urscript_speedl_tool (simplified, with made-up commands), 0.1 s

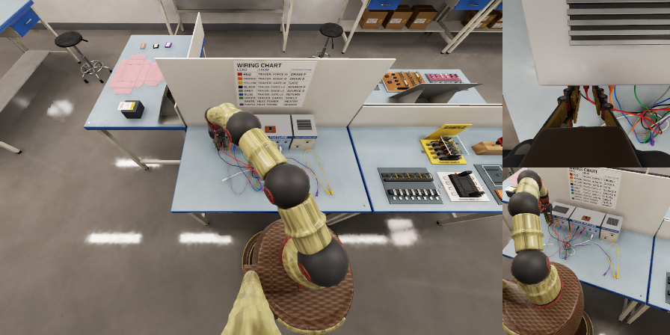R -193 977 648, 0 100 2, 100 0 4, 26. Base. Head 0 63. Camera 1083, 0 90 45, 100 0 0

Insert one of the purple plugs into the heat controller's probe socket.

speedl(in_tool([-0.127, 0.035, -0.094, -0.02, -0.02, 0.17]), a=5)
rq_move(205)
set_base([0.000, 0.000, 0.00])
set_head([0.00, 0.00])
